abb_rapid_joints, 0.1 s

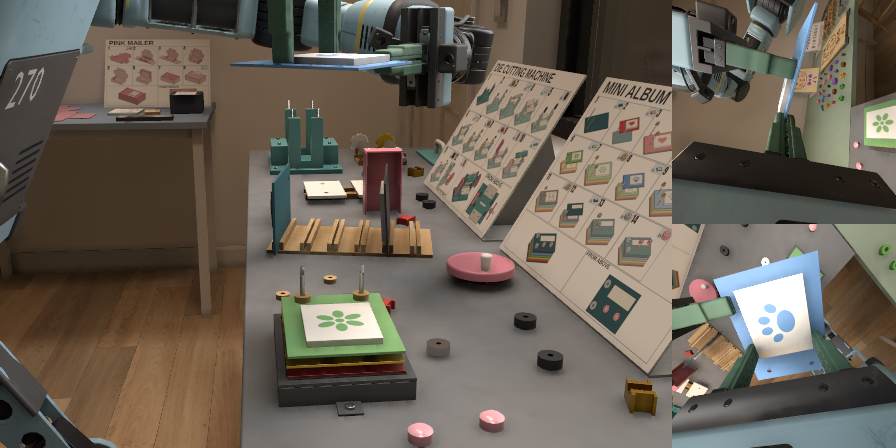R joints 135 28 -87 112 -70 94 -59, 405 -80 317, 1 0 -100, -59 -81 0, 74. L joints 109 14 -94 61 -1 79 -9, 491 -71 304, -59 -80 0, 1 0 -100, 2. Torso joints 417. Base. Camera 373 -842 348, 8 96 -27, 100 -8 0
T_ROB_R: MoveAbsJ [134.7,28.0,-87.4,112.2,-70.3,94.2,-58.6], vmax, fine, tool0;
T_ROB_R: g_MoveTo 73.7;
T_ROB_L: MoveAbsJ [109.0,13.7,-94.4,61.2,-1.3,78.6,-8.5], vmax, fine, tool0;
T_ROB_L: g_MoveTo 1.8;
Set_torso [417.5];
Set_base [0.0,0.0,0.0];

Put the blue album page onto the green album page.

T_ROB_R: g_MoveTo 62.8;
T_ROB_L: g_MoveTo 0.0;
Set_base [0.0,0.1,0.0];
